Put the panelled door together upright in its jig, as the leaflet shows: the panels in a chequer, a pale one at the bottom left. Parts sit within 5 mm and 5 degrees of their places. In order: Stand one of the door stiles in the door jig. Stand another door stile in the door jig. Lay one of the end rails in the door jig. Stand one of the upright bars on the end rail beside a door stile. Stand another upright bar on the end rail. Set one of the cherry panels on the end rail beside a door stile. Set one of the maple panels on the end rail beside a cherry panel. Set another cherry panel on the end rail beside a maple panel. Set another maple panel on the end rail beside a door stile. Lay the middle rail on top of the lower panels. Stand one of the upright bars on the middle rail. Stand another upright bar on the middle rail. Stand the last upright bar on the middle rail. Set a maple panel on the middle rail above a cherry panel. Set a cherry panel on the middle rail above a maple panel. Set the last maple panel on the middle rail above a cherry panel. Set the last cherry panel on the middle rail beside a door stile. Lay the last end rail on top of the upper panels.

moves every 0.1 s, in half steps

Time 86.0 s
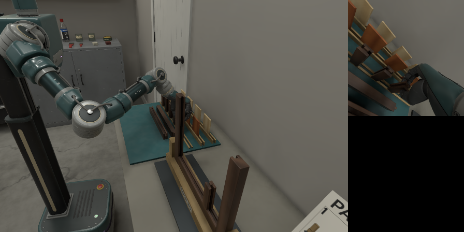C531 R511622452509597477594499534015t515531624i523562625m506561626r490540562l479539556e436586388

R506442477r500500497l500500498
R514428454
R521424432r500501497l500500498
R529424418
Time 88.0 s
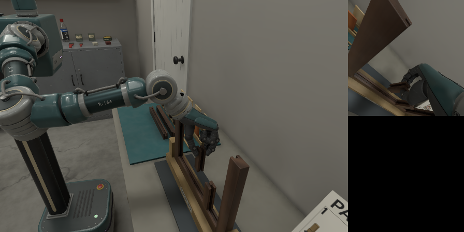C531 R522597362509597476594500534015t515531624i523562625m506561626r490542556l478542551e415560351

R486540473
R494528495
hold
R498502504
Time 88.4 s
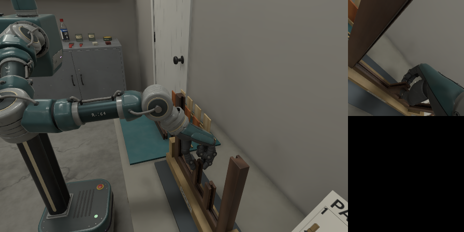C531 R521603359509597476594500534015t515531624i523562625m506561626r490542556l478542551e413561350

hold
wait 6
R497500502
R497506502499496498500
R497512502
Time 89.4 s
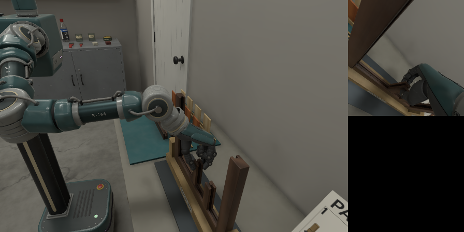C531 R521604359509597476594499535015t515531624i523562625m506561626r490542556l478542551e413561350

R498514501501496497500
R498512501
R498510501
R497504502
